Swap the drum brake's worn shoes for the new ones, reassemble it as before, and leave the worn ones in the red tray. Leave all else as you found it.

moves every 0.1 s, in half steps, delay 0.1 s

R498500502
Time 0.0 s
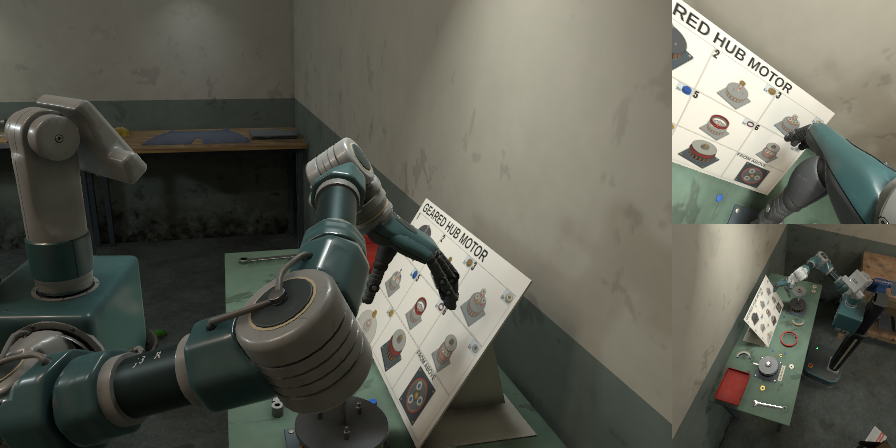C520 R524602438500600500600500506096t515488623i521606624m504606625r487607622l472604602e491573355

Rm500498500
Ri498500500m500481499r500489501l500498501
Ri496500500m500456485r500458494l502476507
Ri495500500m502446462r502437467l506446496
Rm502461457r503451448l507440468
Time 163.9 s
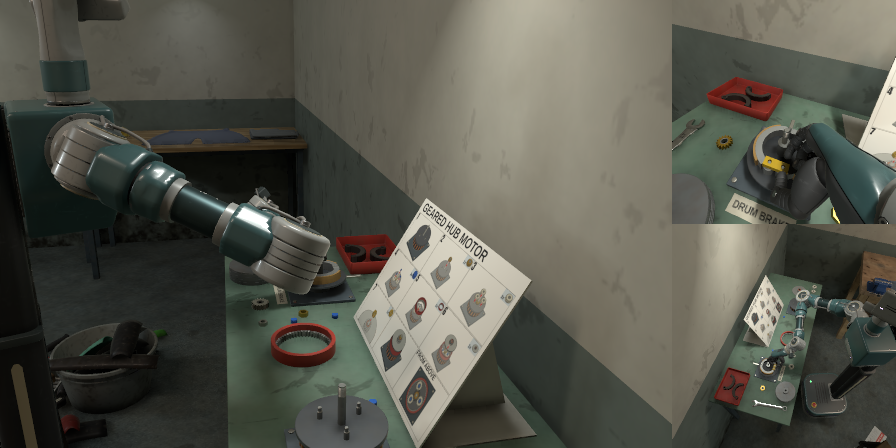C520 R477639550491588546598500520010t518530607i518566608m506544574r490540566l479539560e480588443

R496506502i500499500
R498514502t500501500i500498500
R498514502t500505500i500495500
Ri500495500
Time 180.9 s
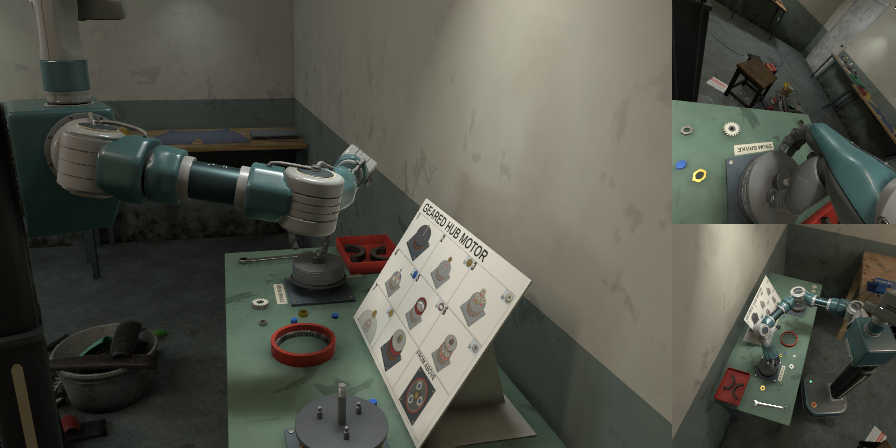C520 R482623548500600501412499548055t514512624i524582625m506582625r490541566l478539559e486571459

Rt501499500i500502500m500499500
Rt501494501i498508501m500489497
Rt500486501i495516501m499474482
Rt500480500i494519499m499467464
Rt500483498i493514497m500475461
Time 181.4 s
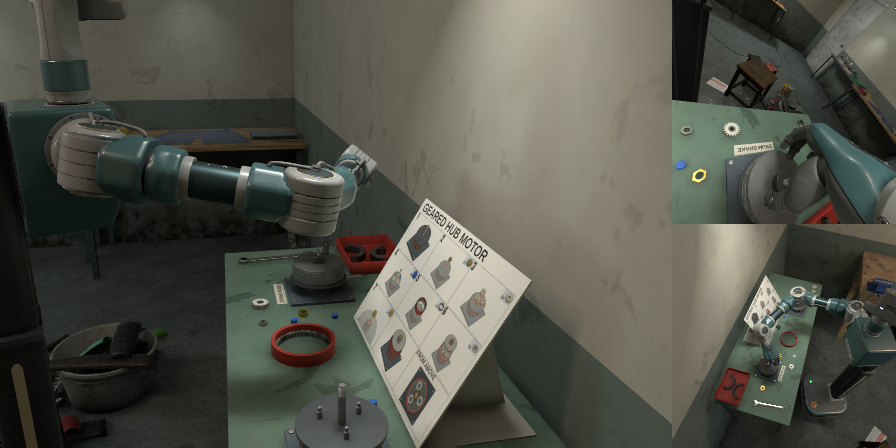C520 R482623547500600501412499548062t515501625i520596627m505561612r490541566l478539559e486571459

Rm501489473
Rm501497489
Ri500501500m501499494
Rm500500496
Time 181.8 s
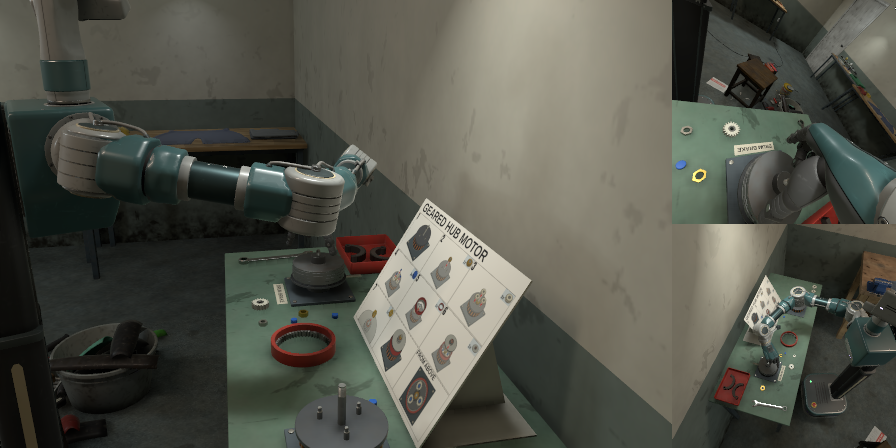C520 R482623547500600501412499548071t515488623i515605624m506544578r490541566l478539559e486571459

R494502495t500502501i500497501
R489506489t500510503i500491503m500500497r500500499l501500499
R486512483t500504501i500498501m500500499r500499500l501500500
R484514480t500509502i500492502m500500499r500500499
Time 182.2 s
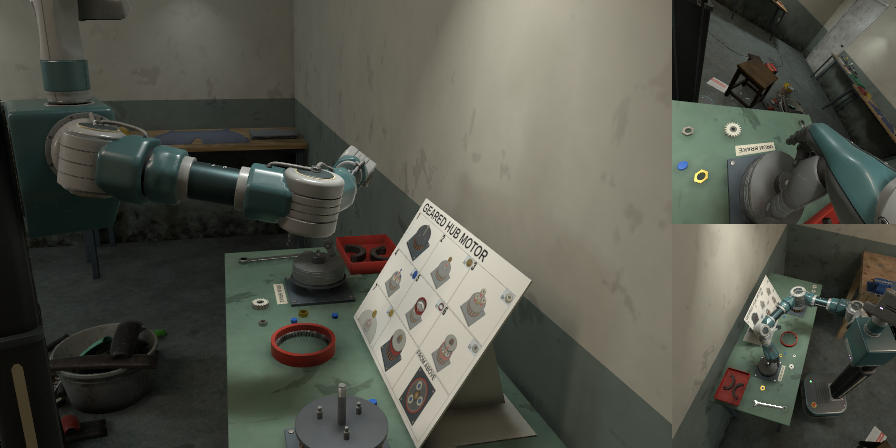C520 R481624546500600501412499548062t515493625i515598626m506544574r490541565l479539559e486572457

R482514478t500499499i500503499m500500501r500500501l500500501
R482514478t500506502i500496501m501500500r499500500l499500500
R484516478t500516502i500486502m500500497r500500497l500500498
R484516478498498500500t500500499i500502499m500500501r500500501l501500500
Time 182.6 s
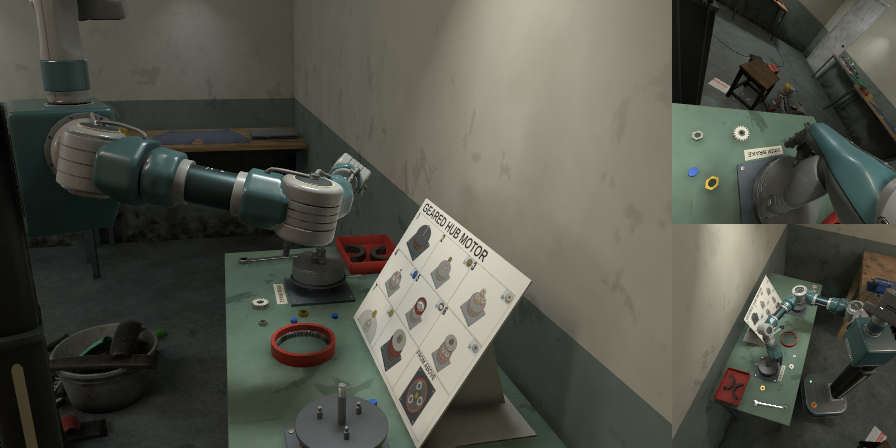C520 R478628541500600501412499548056t515498626i515594627m507544574r490540566l478539559e485573452

R482516480m500500501r500500501l501500501
R482514480t500492497i500508497m500500502
R482514478t500500499i500500499e498500480
R484514476t500504500i500497500
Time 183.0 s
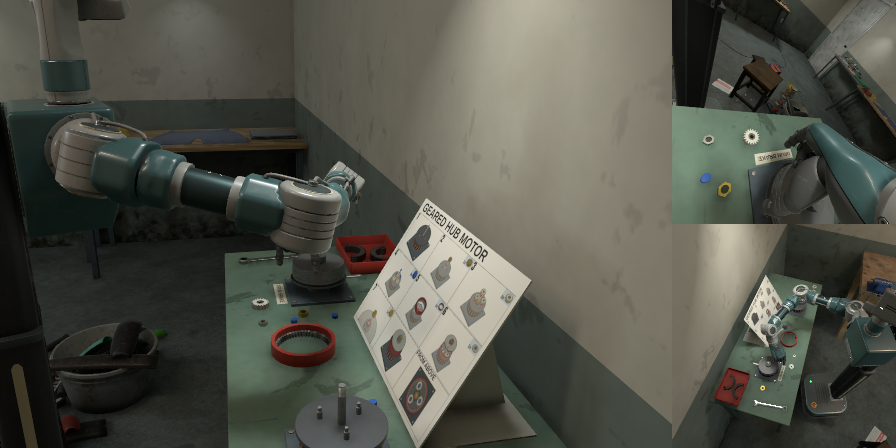C520 R474631536500600501412500547056t515498624i515595626m506544574r490540566l479539560e485574447

R484514478t500505500i500496500
R482516480t500505498i500496500
R482516480t500504496i500497498
R482514478t500504493i500496495
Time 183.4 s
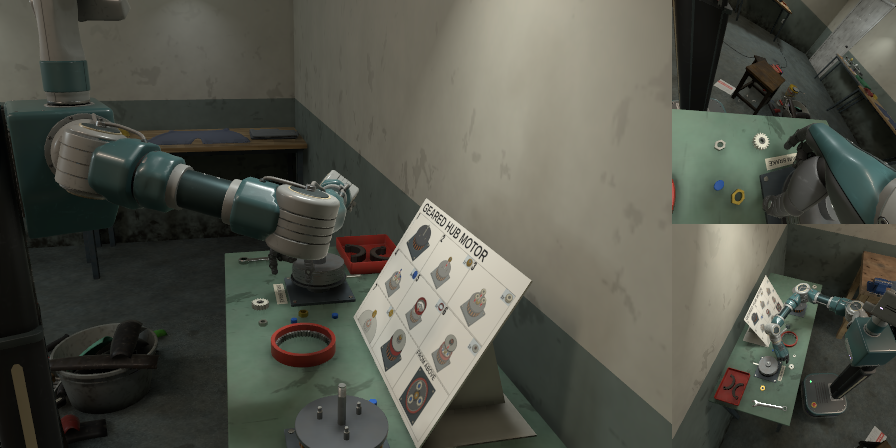C520 R471635532500600501412500547047t515505623i515590626m506544574r490540566l479539560e484575443

R484514478t500503493i500495492
R484514478t500504493i500496492
R484516478t500505492i500496492
R482516480t500505496i500496496
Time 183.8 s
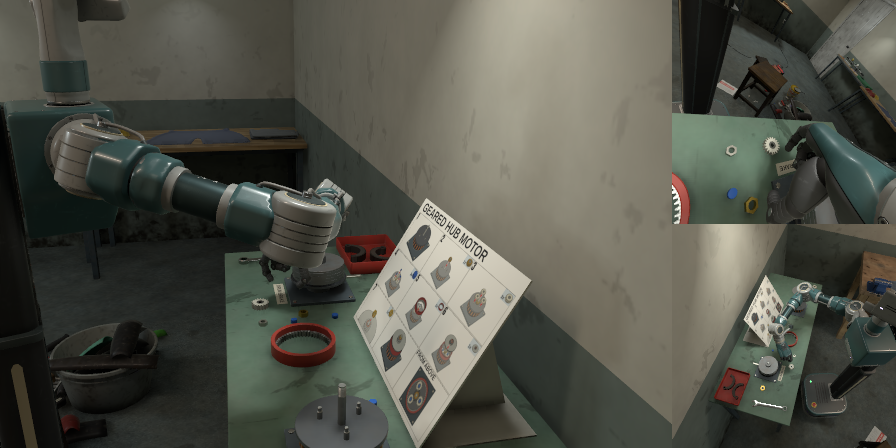C520 R468638527500600501412500547039t516510615i516584616m506544574r490540566l479539560e482576438

R482514480t500511497i501490498m500500498r500500498l500500498
R484514478t500502497i500499497m499500500r500500501l500499500
R484514478t500501495i500499494m500500501r500500501l500500501
R482516478t501499496i500500495m500500501r500500501l500500501
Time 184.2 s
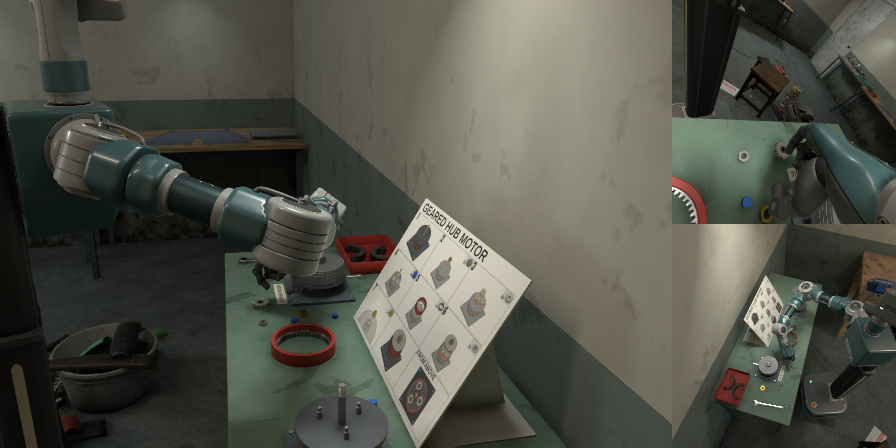C520 R465641522500600501412500547028t516517609i516578611m506544574r490540566l479539559e480577434

R482516478t501503498i501497497
R484514478t501504500i501496500e495494485
R484514478498500500500t500505500i500495500e496494483
R482514480i500495500
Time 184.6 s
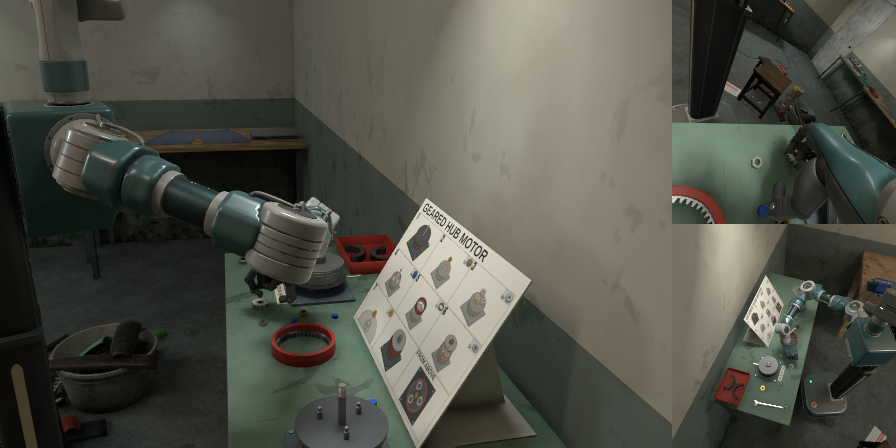C520 R462645517500600500412500547024t516520607i517574608m506544574r490540566l478539560e479577430

R484514480i500495500
R486512483t501501500
R487508487t500501500i500498500
Rt500502500i500498500
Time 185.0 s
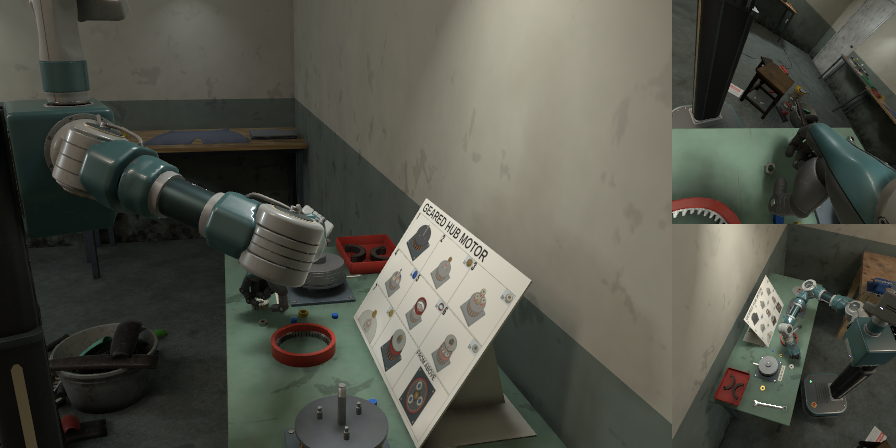C520 R459648513500600500412500547018t517523606i517569608m506544574r490540566l478539560e478578426

R498500500t500505499i501493498m500500498r500500498l500500498
Rt500501500i500499500m501500500r500500499l501500500
Rt501501500i500502500m500500501r500500501
Rm500500501r500500501l500500501
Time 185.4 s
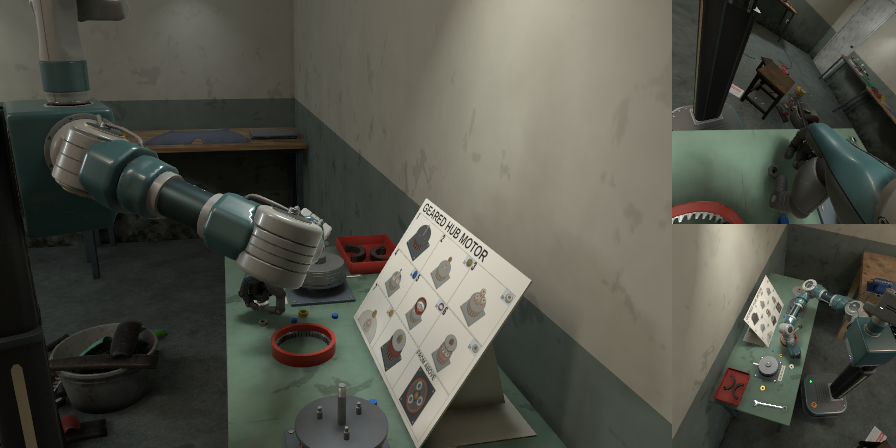C520 R459648513500600500412500547014t517526606i517566607m507543574r490540565l479539559e478578426

R496502500
R496512500500498500500
R498524500500496500500
R498528500
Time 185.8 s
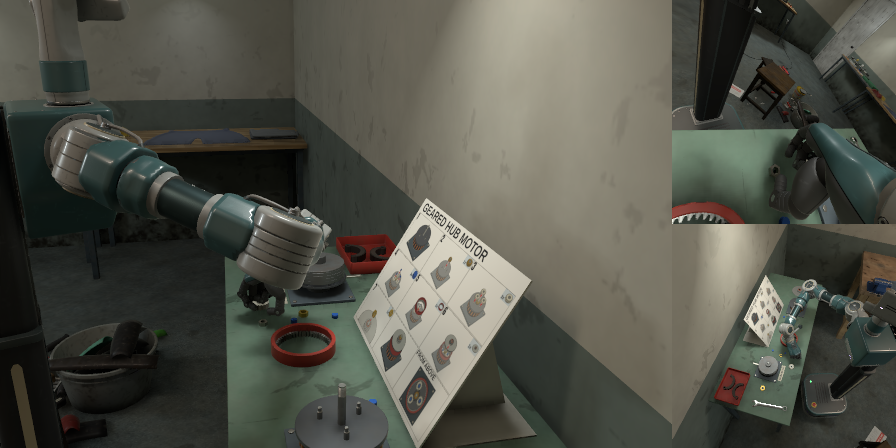C520 R459650512500600500411500546015t517526606i517568607m506543574r490540566l478539560e478579427

R498528500
R496524500
R496520500
R498512500
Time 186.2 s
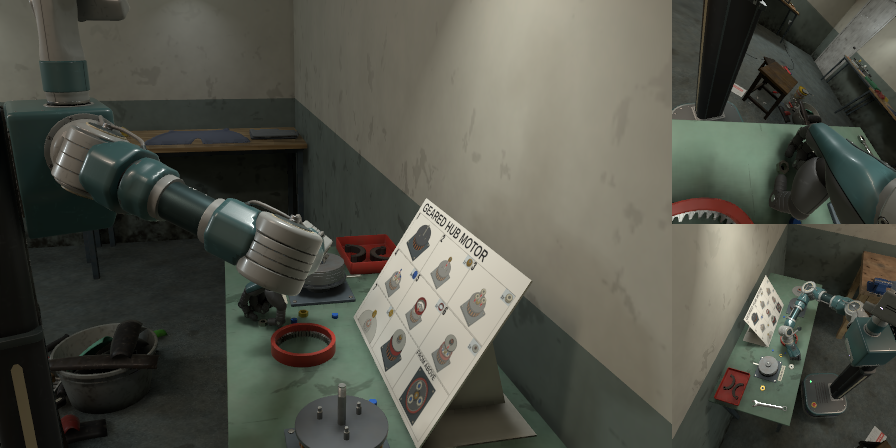C520 R459656512500600500411500546015t517526606i517568607m506543574r490540566l478539560e477581428

hold
Rt500505500i500496501
hold
Ri500496501
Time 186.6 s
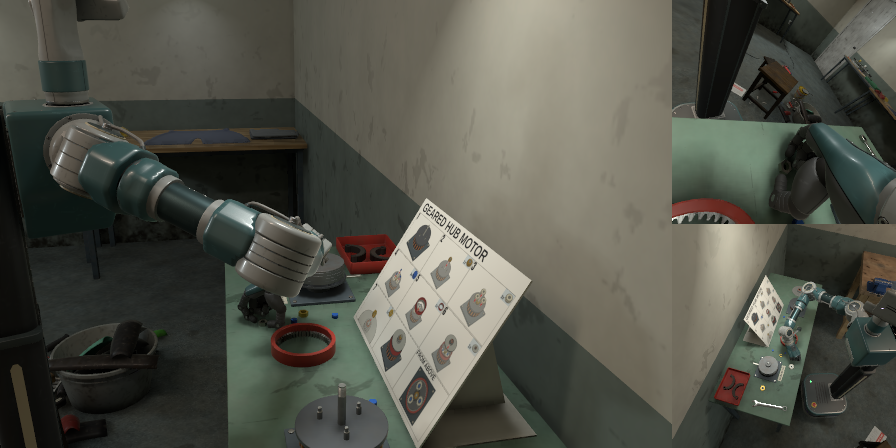C520 R459656512500600500411500546012t517528606i518566607m506543574r490540566l478539560e477582428

Ri500496501
hold
Rt500501501i500496501
Rt500502501i500496501
Rt500503500
Rt500499500i500500501
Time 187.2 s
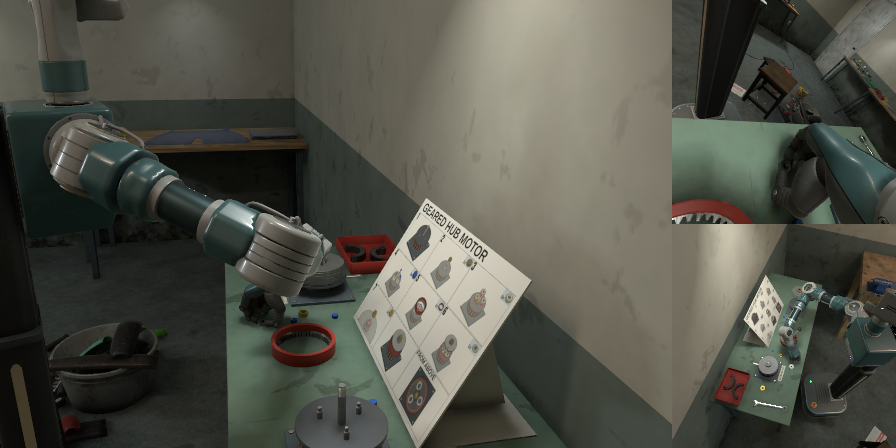C520 R459656513500600500411499546005t518532606i518562607m506543574r490540566l478539560e477582428

Rt500501499i500498499m500500499r500500499l501500499
Rt501504498i501496498m500500497r500500497l501500497
Rm500500497
Ri501495499m500500497r500500497l501500497
Rt500504499m500500497r500500497l501501497
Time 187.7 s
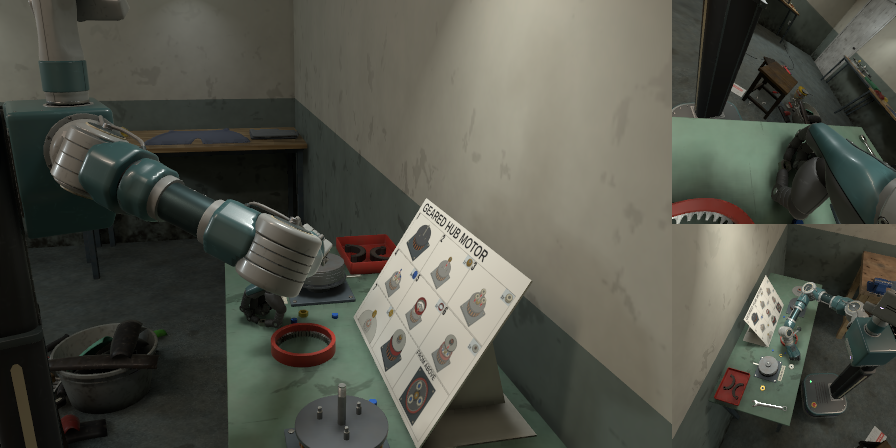C520 R459656513500600500411499546005t518533605i518561606m506543571r490540563l479539557e477582428

Rm500500497r500500497
Rm500500497r500500497l500500498
Rm500500497r500501497l500500498
R498496498
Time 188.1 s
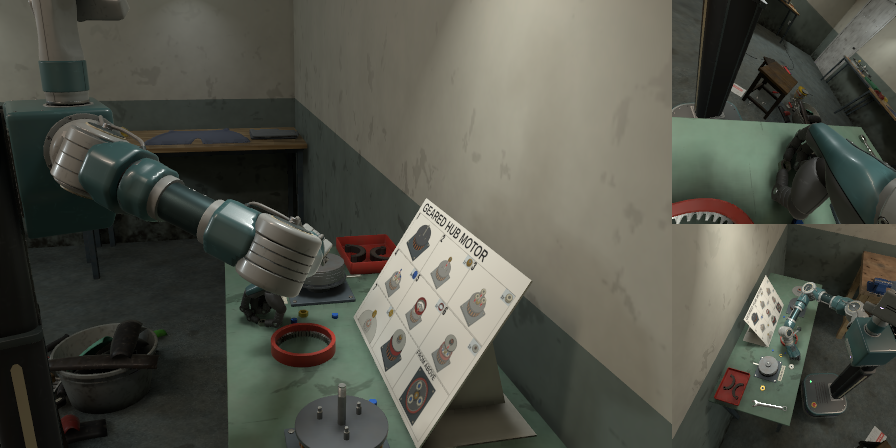C520 R459656513500600500411499546005t518533606i518561607m506543567r490540559l479540554e477582428

R498478498m500500497r500501498l500501498
R500458504500496498500
R501444510500492498500
R510444525500478500500t500505498i500494498m500501498r499501499l500501499
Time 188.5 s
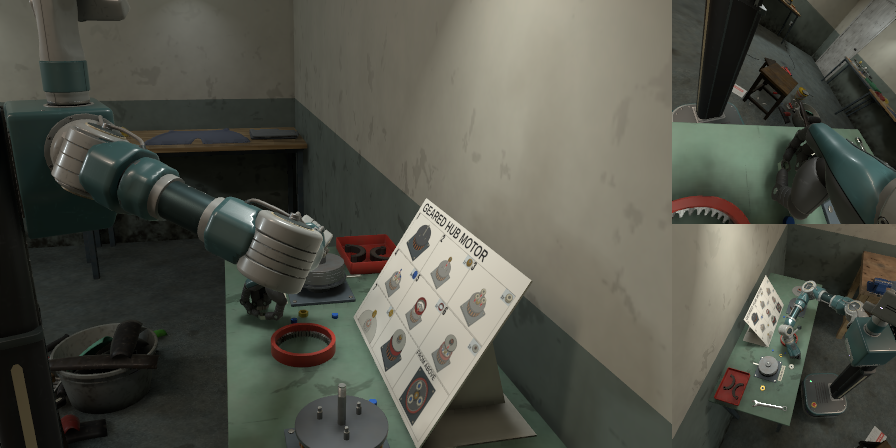C520 R459649513500600500410500543004t518533606i518561607m506544564r490541557l479541552e478579428

R524450545500458500500e529484573
R538452566498438500500
R548450581498424500500m500501500r500502499
R550448589498416500500
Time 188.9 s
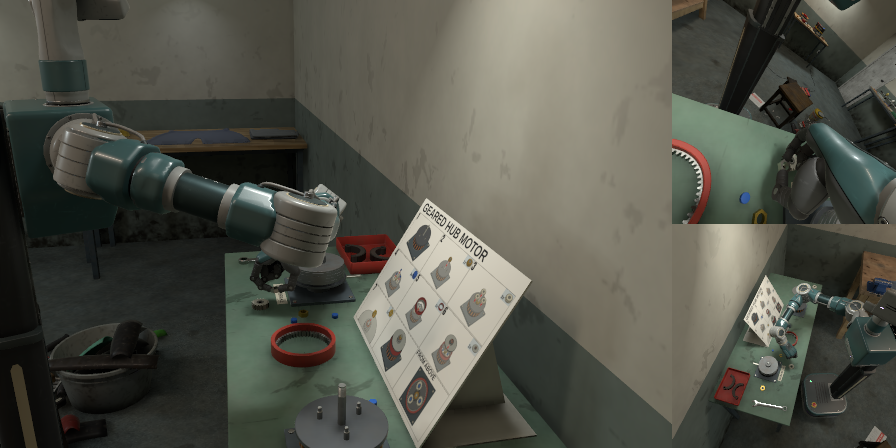C520 R467638526500600500400500502005t518533606i518561608m506545563r490542556l478542551e485576450

R552446589500414500500e504470661
R550448587500414500500e490454660
R550448585498414498500e475430656
R545458579498422498500e462434645
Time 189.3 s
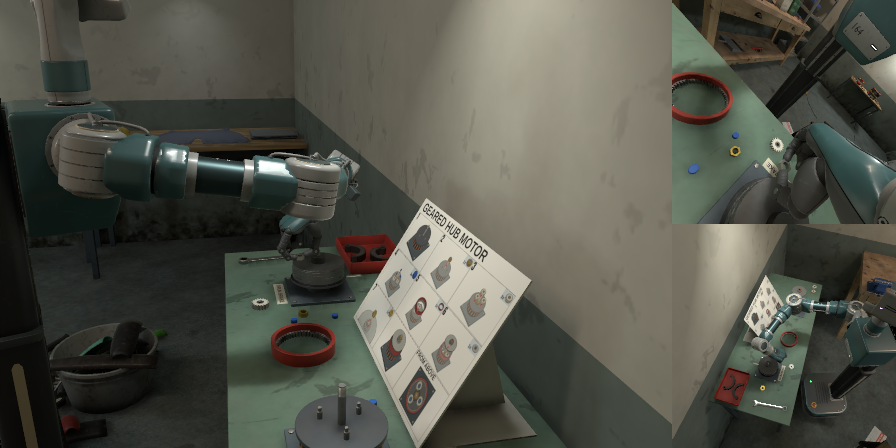C520 R479627545499600500419499441005t518533606i518561608m506545563r490543556l478542551e483566484

R538476566500438498500e457460614
R526502543500458498500
R512524517500480498500
R504528502500494498500
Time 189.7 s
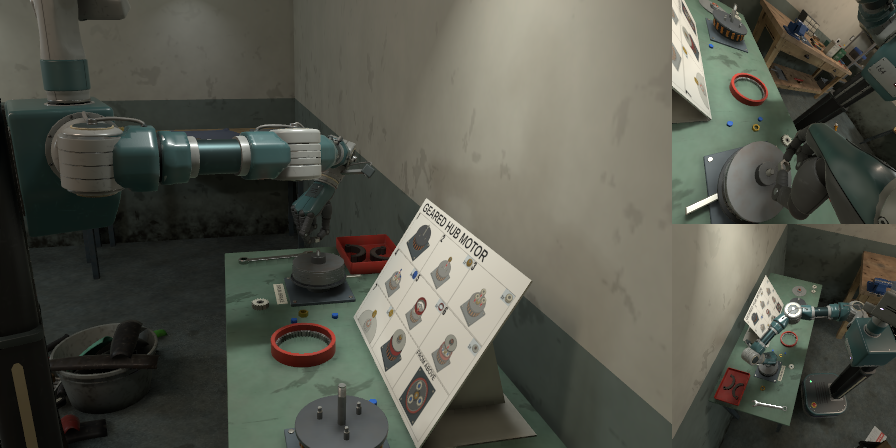C520 R485626555499600500442499418005t518533606i518561608m506545563r490543556l478542551e476562502

hold
hold
R496500500500500498500
hold
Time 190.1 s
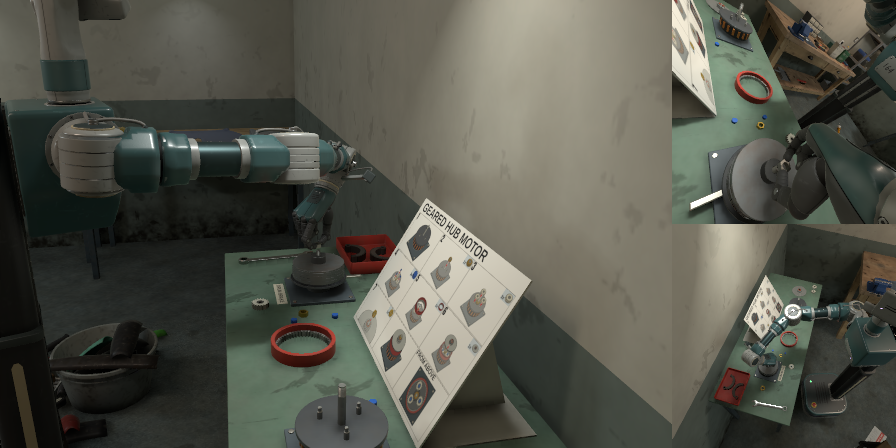C520 R485628555500600500443500418005t518533606i518561608m506545563r490543556l478542551e476563502

R498500500
hold
hold
R498500500
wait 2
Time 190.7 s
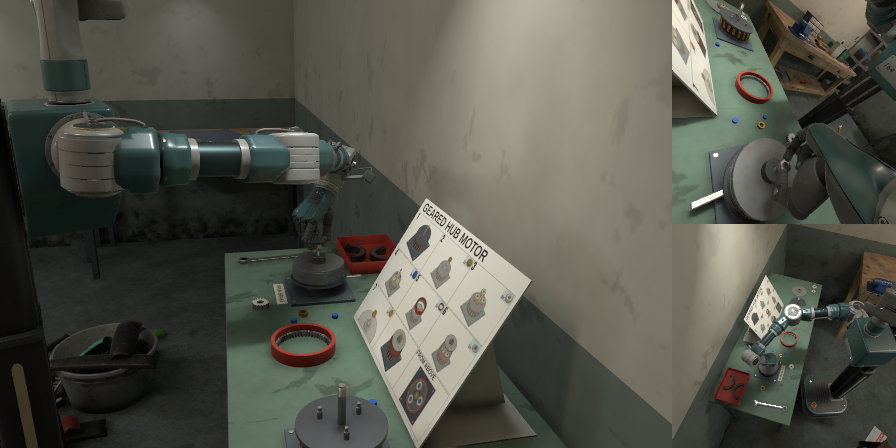C520 R485628555500600500443500418005t518533606i518561608m506545563r490543556l478542551e476563502

hold
R498506500
R498510500
R498512500
R496512500
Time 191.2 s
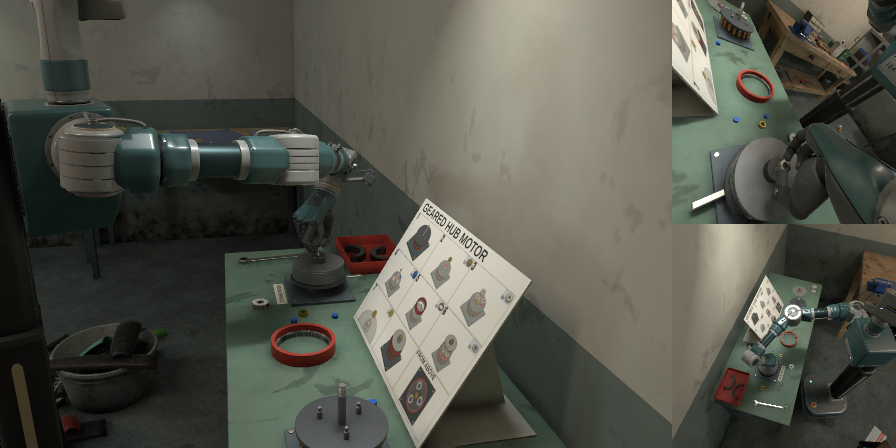C520 R486630555500600500443500418005t518533606i518561608m506545563r490543556l478542551e476564502

R496510500
R496508500
R498506500
hold
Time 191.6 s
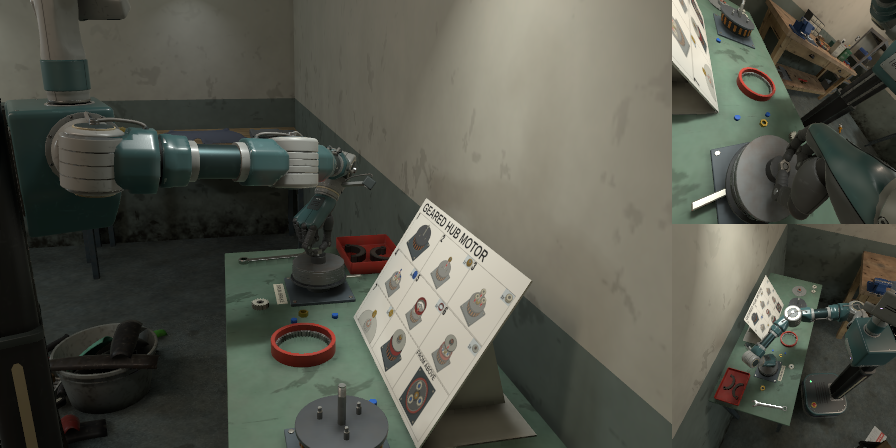C520 R485632555500600500443500418005t517533606i518561608m506545563r490543556l478542551e476565502

hold
R496502500500522500500t501507497i501493496
R496504500500550500500
R498504500500580500500e515512469
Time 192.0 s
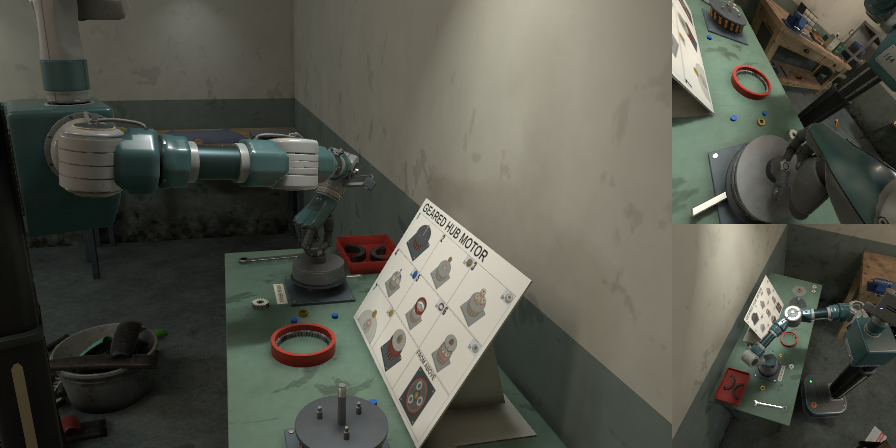C520 R485632555500600500430500429005t518533606i518560607m506545563r490543556l478542551e476567501

R500504500500602498500
R500504498502612498500e536514419
R500504498502614500500
R502502498502614500500e531510390
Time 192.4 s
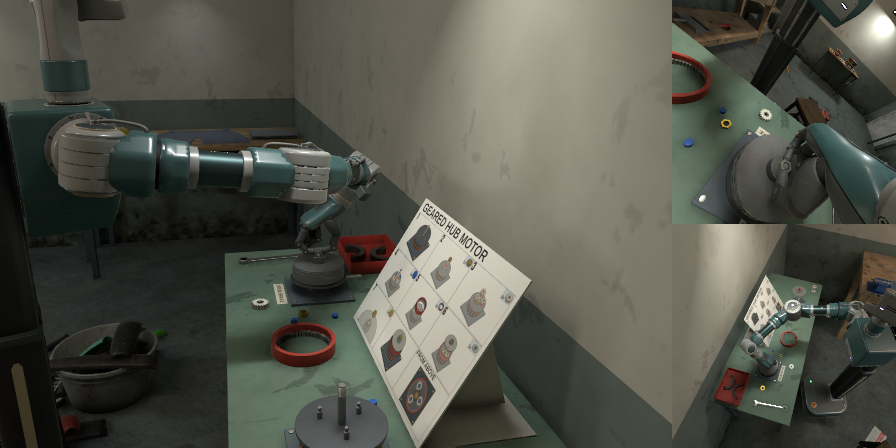C520 R486632555501600500400501500005t518533606i518561607m506545563r490543556l478542551e483569485

R502502496502614500500
R502502496500614500500e517492387
R502502496500612500500
R500500498502600500500e506472418
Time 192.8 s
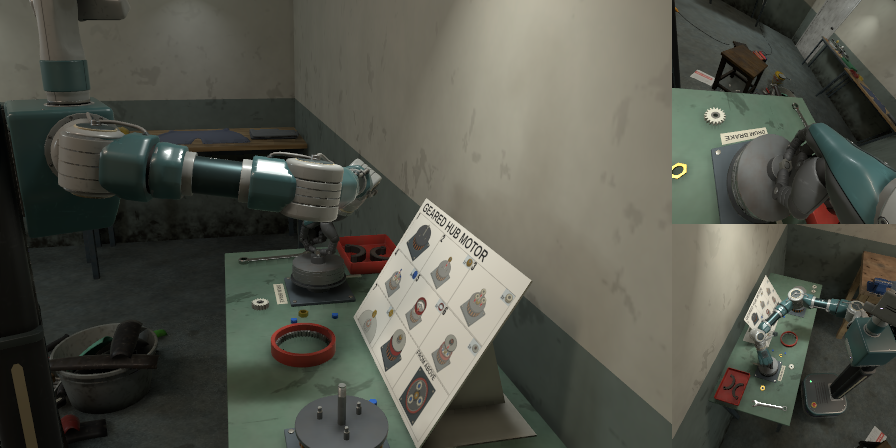C520 R486632555501600499433501574004t517534605i518561607m506545563r490543556l478542551e487567462

R500500496504586500500e504462442
R500500496502576500500e502450462
R500502496502568500500
R498502496502564500500e501472486
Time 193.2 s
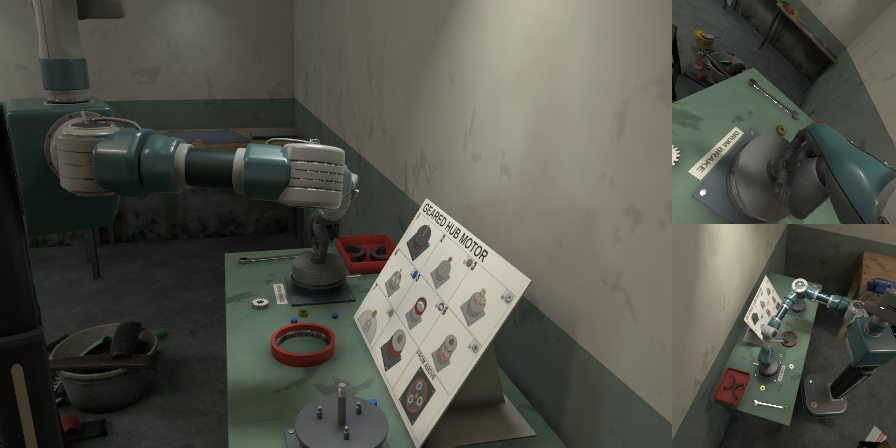C520 R487632554500600500484500599004t518534605i518561607m506545563r490543556l478542551e487557453

R498500496500562500500
R498500496500562500500
R498502496500566498500
R498500496500572498500
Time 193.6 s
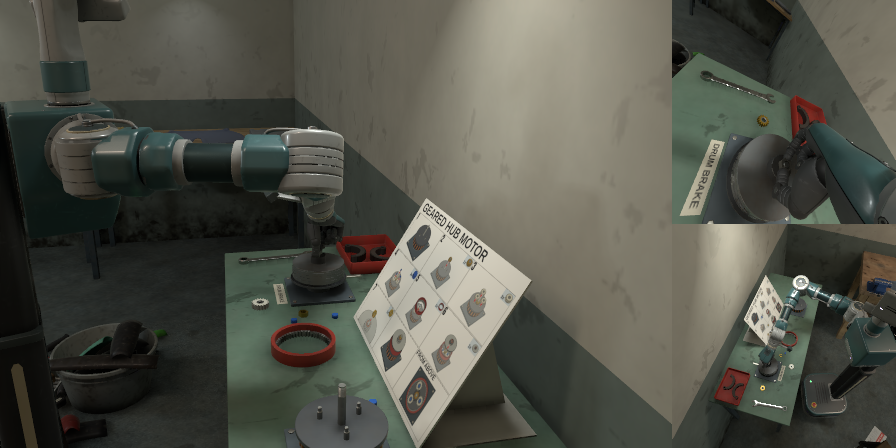C520 R487632554500600500530500595004t518534605i518561607m506545563r490543556l478542551e487556453

R500500496500578500500e497562510
R500502496500592500500
R498502496500606498500e498538564
R498500498500614498500
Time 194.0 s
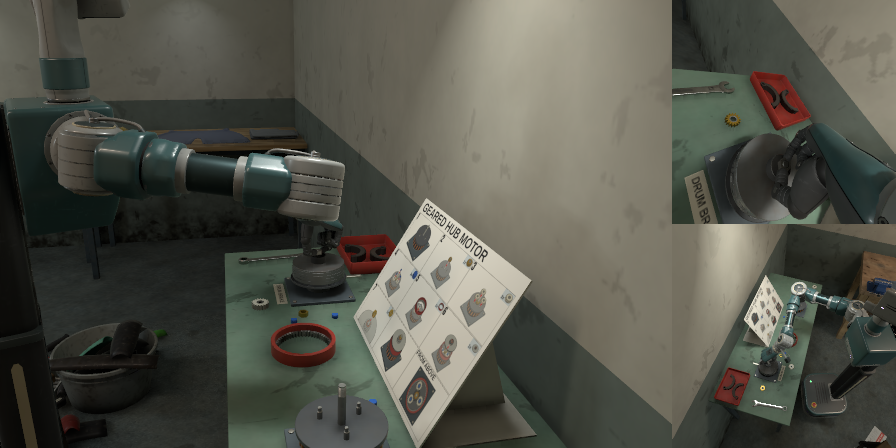C520 R487633553499600500583501556004t519534605i518561607m506545563r490543556l478542551e487566460

R498500498500614498500
R498500498500614498500e480534599
R496500500498614498500e478510600
R496500500498614500500e478468602
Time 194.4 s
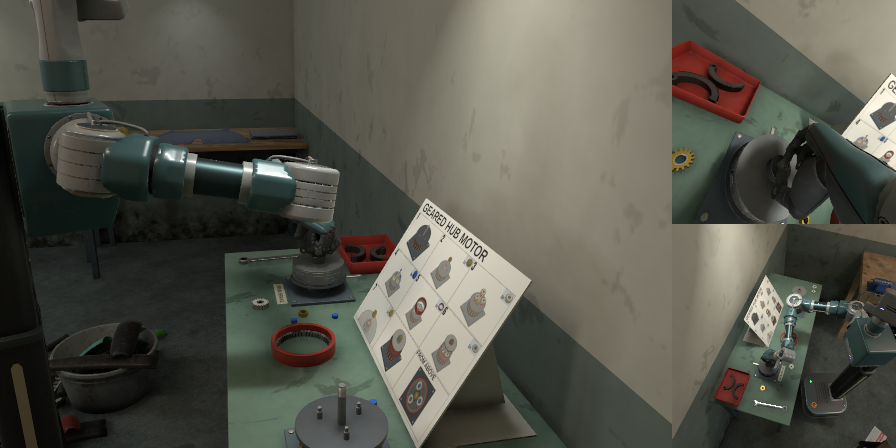C520 R486633553500600501597500475005t518533606i518560607m506545563r490543556l478542551e484572480

R498500500498612500500e477448592
R498500500498612500500e472454586
R498500500500602500500e473460570
R500498500500562500500
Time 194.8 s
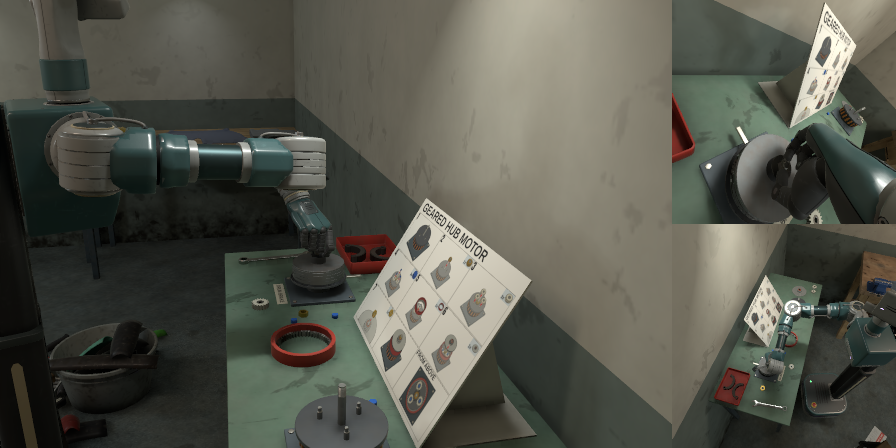C520 R485633554500600500549500413005t518533606i518560607m506545563r490543556l478542551e478562498

R500498498500522500500
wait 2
Rt501505499i501495498
Rt500501499i500498499
Rt500499500i500501500
Rt500499500
Rt500498500i500502500
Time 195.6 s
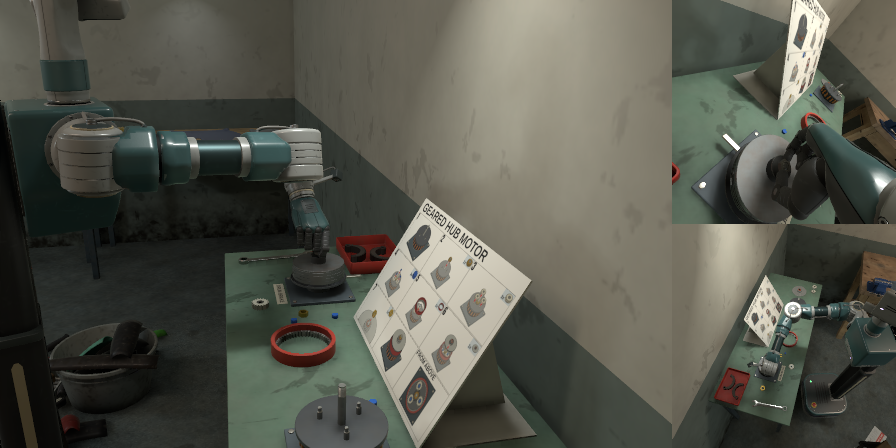C520 R485632554500600500540499408007t517531607i518561607m506545563r490543556l478542551e478562499

Rt500497500i500503500
Rt500495501i499505500m500499502r500499502l500499501
Rt500495500m500499506r500498503l500499503
Rt500498499m500498507r500498507
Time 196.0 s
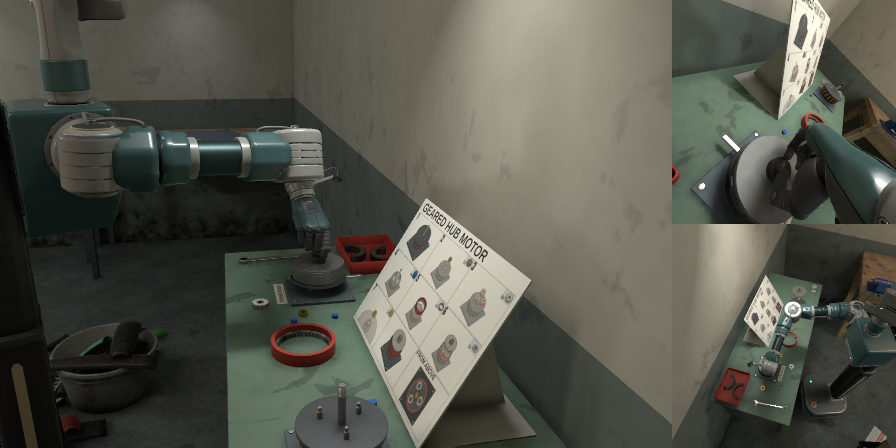C520 R486633553500600500540500408014t518526607i517566607m506544565r490542558l478541552e478562499

Rm500499507r500500504l501499505
Rt500501500i500501501m500500505r500500503
Rm500500504r500500502l500500503
Rr500500502l500500502
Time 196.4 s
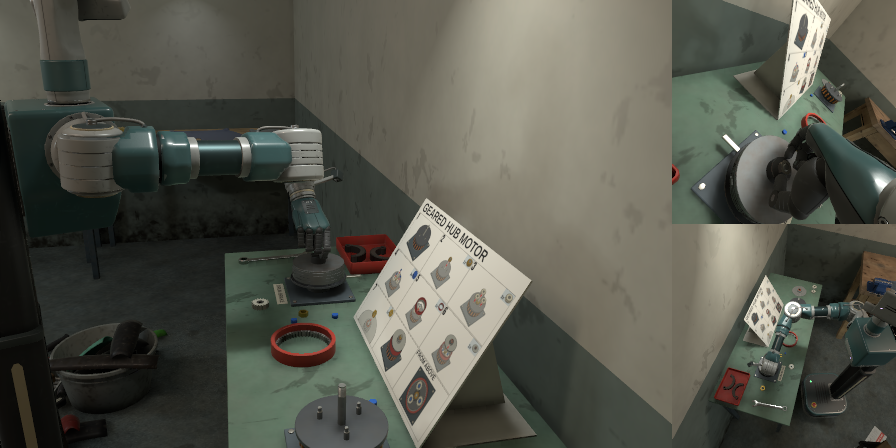C520 R486633554500600500540500408014t518526606i517567608m506543574r490541563l478540557e478561499

R498498500r500500502l500500502
R498496500500490500500
R496496500500448500500r500499501
R494496499500408500500r500499501l501499501e519460468
R494496497500390500500
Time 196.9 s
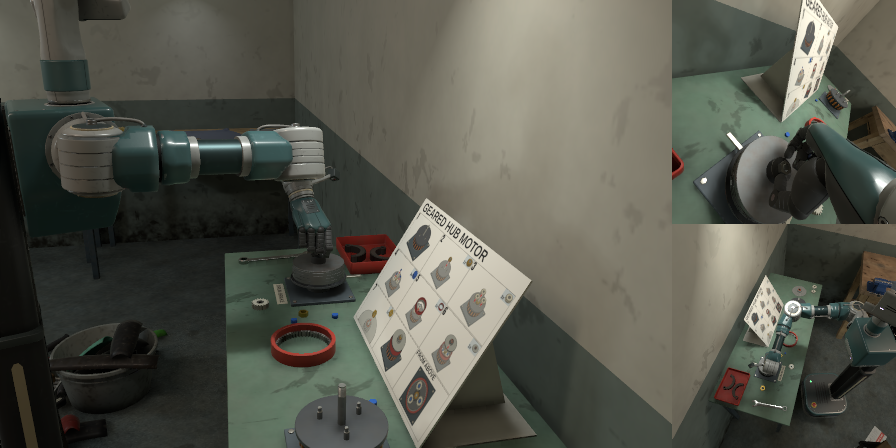C520 R486632554500600500562500422014t518526607i517567608m506543574r490541565l478540559e480557495

R498496498500388500500
R500500498500388500500e523462430
R500500500500388500500
R498498502500388500500e518472413
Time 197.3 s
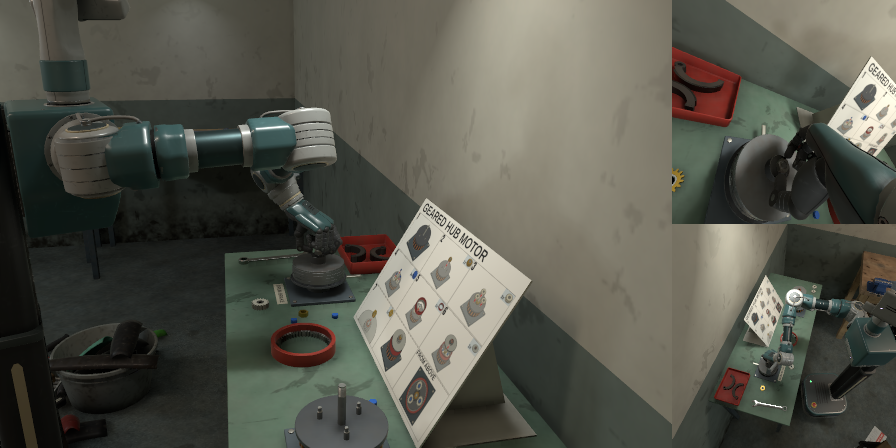C520 R486632553500600500600500495014t518526607i517567608m506543574r490540566l479539560e485549480

R498498502500388500500
R500500502500388500500e508480414
R500500502500392500500e500470434
R500498502500408500500
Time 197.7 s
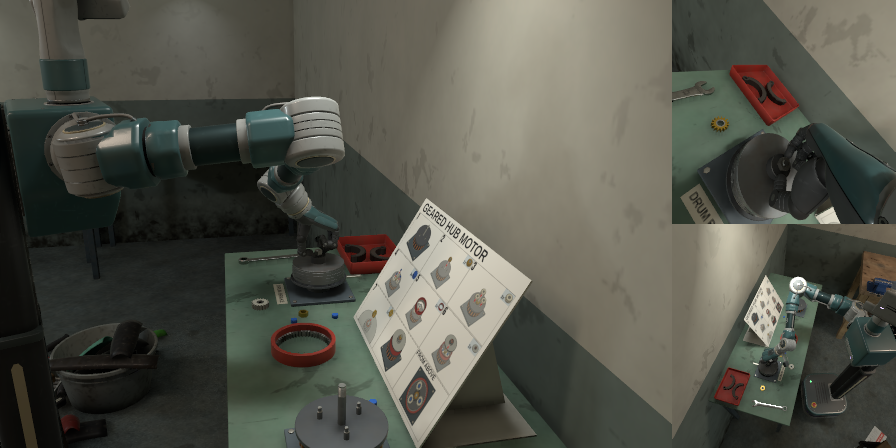C520 R486632553500600499570501571014t518526607i517567608m506543574r490540566l479539560e486543463

R500498504502422502500
R498500504502430502500e486438523
R500498504502446500500e482436540
R502496504500464500500e487460529
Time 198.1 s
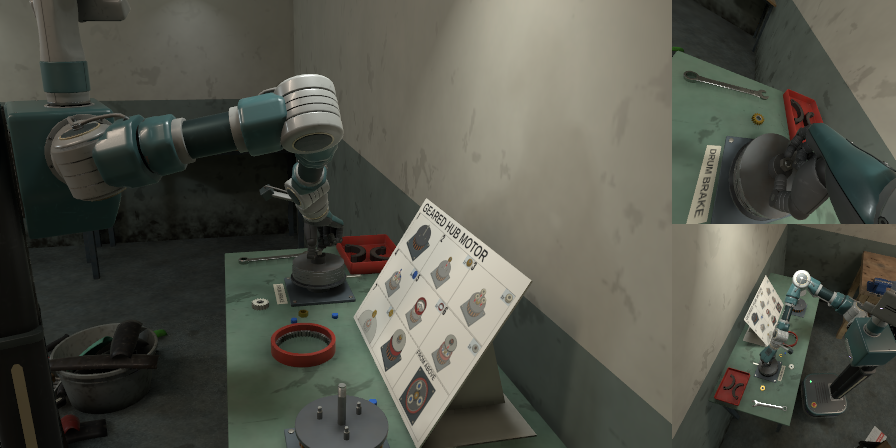C520 R486632553500600499520501598014t518526607i517567608m506543574r490540566l479539560e484532465

R500498502500474500500
R498498502502474498500
R496502500500474500500
R496500498500472500500e517576453
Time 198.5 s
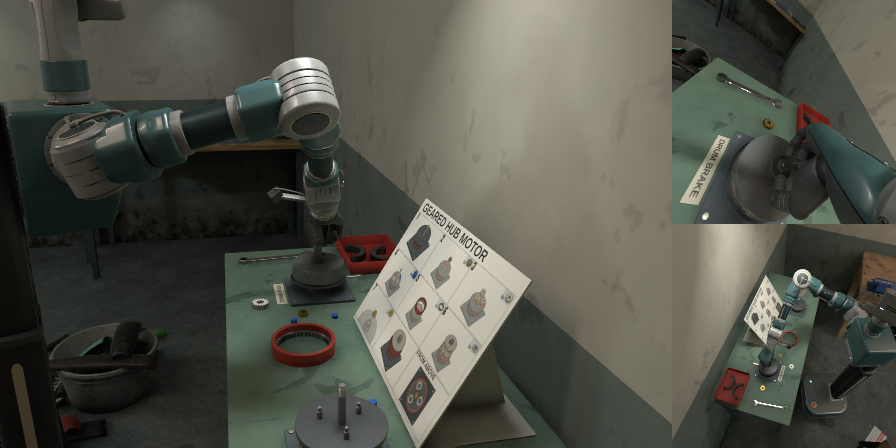C520 R487632554500600500499500600014t518526607i517567608m506543574r490540566l479539560e485538462

R496500500500472500500e512572463
R498500502500472498500e508570479
R496500502500462498500
R498500502498446500500
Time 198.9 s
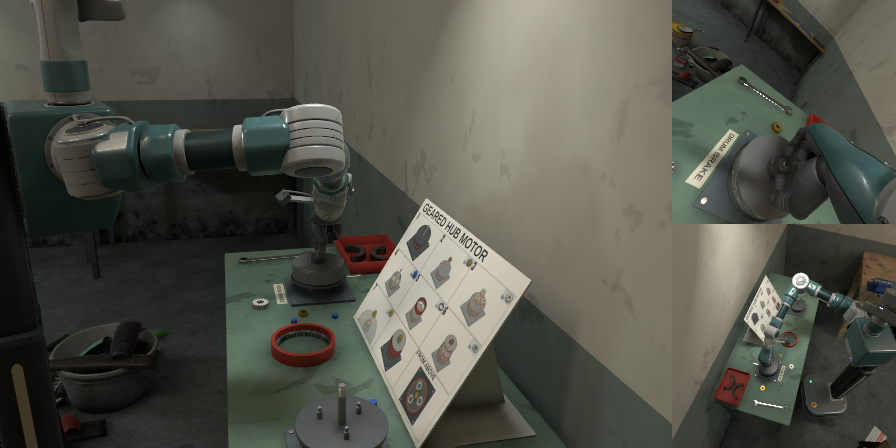C520 R487632554500600500478500597014t518526607i517567608m506543574r490540566l479539560e487552456

R498500502498432500500
R496500504500420500500
R496500502500404500500e495536572
R494500501500390500500
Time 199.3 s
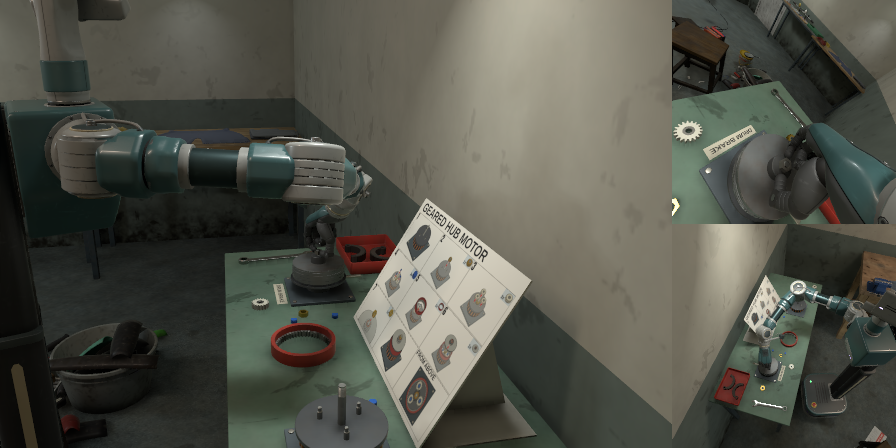C520 R487632554500600500431500572014t518526607i517567608m506543574r490540566l479539560e487563465

R494498503500386500500e481516615
R494500501498386500500
R494498499498386498500
R494498499498386498500e460494601
